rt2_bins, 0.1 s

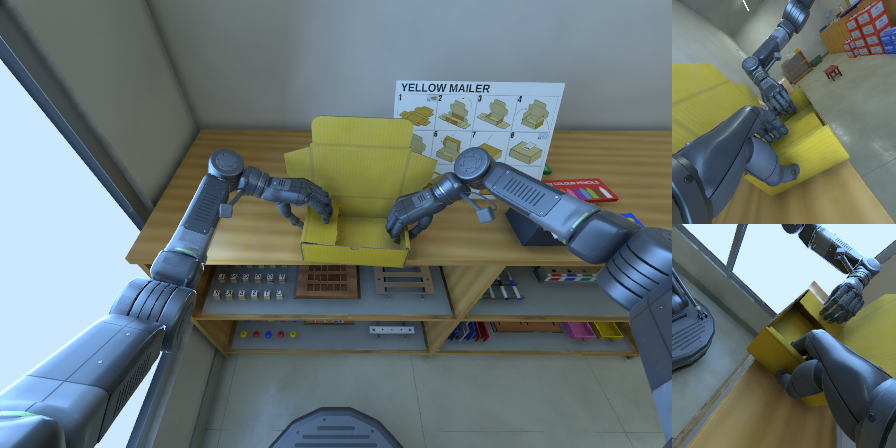R 515 -165 27, 0 8 -100, -13 99 8, 3, tips 16 42 121, 20 61 125, 5 58 124, -12 56 120, -28 58 109. L 538 53 63, -4 -45 -89, 7 89 -45, 51, tips 15 -14 124, 21 -79 125, 4 -80 126, -13 -80 122, -28 -82 109. Base. Head 0 47. Camera 87 0 570, 66 0 -75, 0 -100 0

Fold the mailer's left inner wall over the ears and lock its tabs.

0 128 128 128 128 128 128 255 128 128 128 128 128 128 128 128 128 128 128 128 128 128 128 128 128 126 126 128 128 119 128 128 128 128 128 128 128 128 128 128 128 128 128 128 128 128 128 128 128 128
